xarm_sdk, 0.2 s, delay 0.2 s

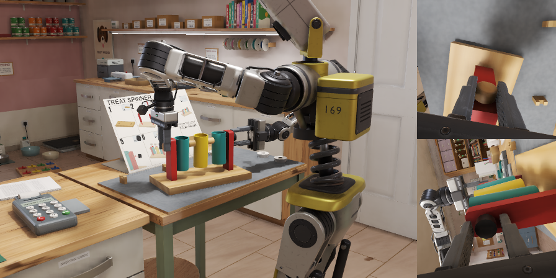R 360 -110 1009, 43 90 1, 1 0 -100, 37. L 476 136 1011, 1 0 -100, 90 -43 1, 27. Base. Camera -492 1272 1390, 56 -80 -23, -82 -57 -1
right.set_servo_cartesian([359.9, -109.6, 1008.6, -89.7, -0.7, -25.2])
right.set_gripper_position(286)
left.set_servo_cartesian([475.7, 135.9, 1010.8, 179.6, -0.1, 64.7])
left.set_gripper_position(206)
base.move(0.0, 0.0, 0.0)

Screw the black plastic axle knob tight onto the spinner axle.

right.set_servo_cartesian([359.9, -109.6, 1008.6, -89.5, -0.4, -25.2])
right.set_gripper_position(227)
left.set_servo_cartesian([475.5, 136.0, 1011.2, 179.6, -0.1, 64.6])
left.set_gripper_position(0)
